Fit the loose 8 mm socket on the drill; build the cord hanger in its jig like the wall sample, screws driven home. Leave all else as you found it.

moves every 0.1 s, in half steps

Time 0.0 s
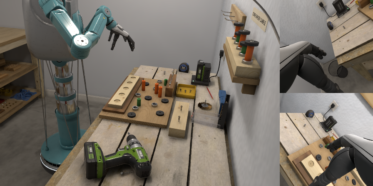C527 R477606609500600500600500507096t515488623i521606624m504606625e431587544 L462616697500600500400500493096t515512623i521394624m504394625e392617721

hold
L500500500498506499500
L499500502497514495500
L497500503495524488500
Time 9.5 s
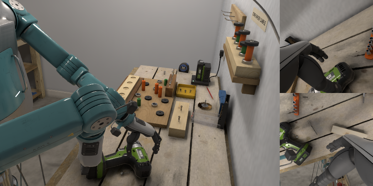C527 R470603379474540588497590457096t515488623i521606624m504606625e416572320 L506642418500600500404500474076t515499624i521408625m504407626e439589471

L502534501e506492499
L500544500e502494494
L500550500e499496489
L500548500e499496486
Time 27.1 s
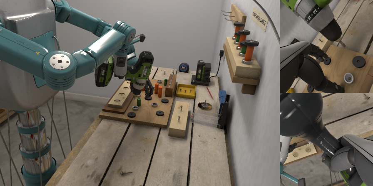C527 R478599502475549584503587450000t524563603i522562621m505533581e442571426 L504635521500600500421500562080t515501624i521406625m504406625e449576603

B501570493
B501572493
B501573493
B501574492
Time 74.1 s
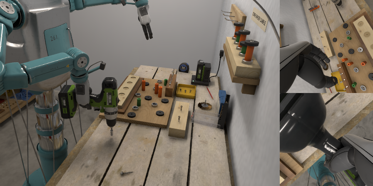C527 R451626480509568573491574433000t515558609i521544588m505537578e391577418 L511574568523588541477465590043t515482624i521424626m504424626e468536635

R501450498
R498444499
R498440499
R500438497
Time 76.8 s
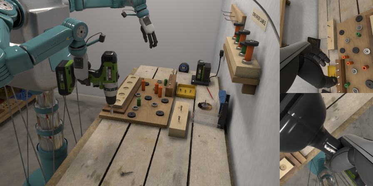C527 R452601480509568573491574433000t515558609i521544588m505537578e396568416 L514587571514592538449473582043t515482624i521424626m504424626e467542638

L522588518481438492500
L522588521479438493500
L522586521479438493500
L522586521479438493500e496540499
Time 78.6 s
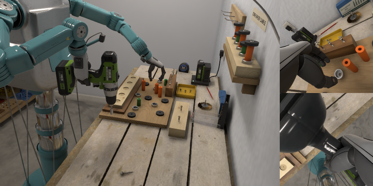C527 R451601480509568573491574433000t515558609i521544588m505537578e396568416 L527641581500600500404500471043t515482624i521424626m504424626e464572633

L500510500
L500522500
L502536501
L502544501
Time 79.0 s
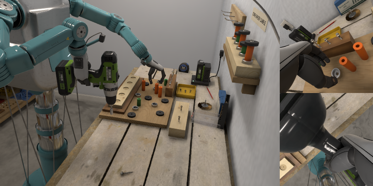C527 R451601480509568573491574433000t515558609i521544588m505537578e396568416 L528647581500600500404500471043t515482624i521424626m504424626e464574631

L500548500
L499540502
L499528502
L499516502
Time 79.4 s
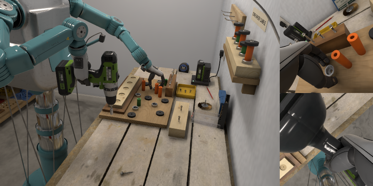C527 R451601480509568573491574433000t515558609i521544588m505537578e396568416 L528655581500600500404500471043t515482624i521424626m504424626e463578628

hold
hold
hold
Lt500494500i500507500m500506500
Lt500489500m500511500
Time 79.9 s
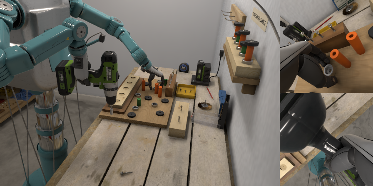C527 R451601480509568573491574433000t515558609i521544588m505537578e396568416 L528655581500600500404500471037t515479625i521428626m504427626e463578628

Lt500494500i500507500m500506500
Lt500495500i500506500m500506500
Lt500498499i500504499m500502499
Lt501491498i500506498m501504498
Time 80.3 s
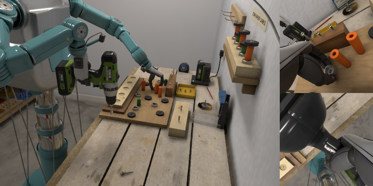C527 R451601480509568573491574433000t515558609i521544588m505537578e396568416 L528655581500600500404500471027t515475625i521433626m504433626e463578628

Lt501485496i500508497m501505498
Lt501484495i500509497
L499492502t501484496m500506499
L497476503i499509498m500506498
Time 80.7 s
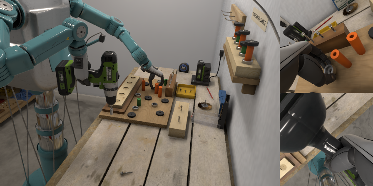C527 R452601480509568573491574433000t515558609i521544588m505537578e396568416 L528654581500600500404500472025t515473624i522434625m504433626e463578628

L485456511t501490498i499506499m500505498e501474527
L467442525
R498492499 L445444538t501489497i500507498
L426458553t501487497i500508498
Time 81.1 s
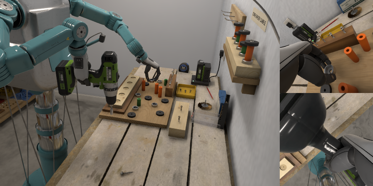C527 R452601480509567573491574433000t515558609i521544588m505537578e396568416 L520643586500600500404500472025t515474624i521434625m504433625e461572638

L411474561t501485496i499509497m500506498
L405482565
L409486563e447466570
L418490559
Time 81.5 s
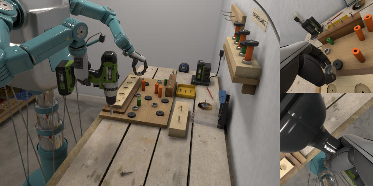C527 R452601480509567573491574433000t515558609i521544588m505537578e396568416 L501639599501600500404501472025t515473624i521434625m504433625e450567654

L435500545
L459514528t501487497i500508499m501505499
L480516515t501488498i500506499m501504499
L492508506t501489498
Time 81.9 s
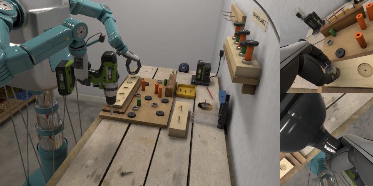C527 R452601480509568573491574433000t515558609i521544588m505537578e396568416 L493641605500600500404500471025t515473624i521434626m504433626e443564660

hold
hold
L501510498504500501500
L504520498506500502500
L503524500
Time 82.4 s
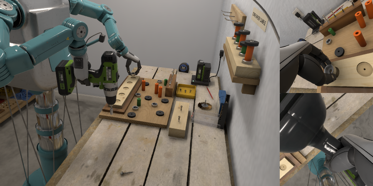C527 R451601480509568573491574433000t515558609i521544588m505537578e396568416 L494642604499600502404500472025t515474625i521434626m504433626e444566659

L500520503
L499516502
L499514502
L500512500
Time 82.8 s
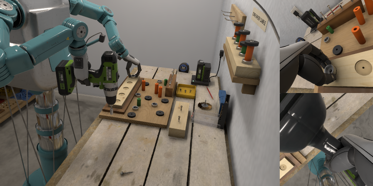C527 R452601480509568573491574433000t515558609i521544588m505537578e396568416 L494647605499600503404500472025t515474625i521434626m504433626e445567658

L499508502
L499504502
Lt501487496i500507498m500505498
Lt501486496i500508498m500506498
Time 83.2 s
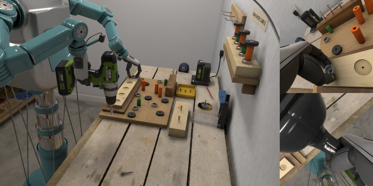C527 R451601480509568573491574433000t515558609i521544588m505537578e396568416 L494648604499600502404500472025t515474625i521434625m504433626e445568658

Lt501484496i499509498
Lt501484496
Lt501492498i500504499m500503499
Lt500501500i501500500m501500500
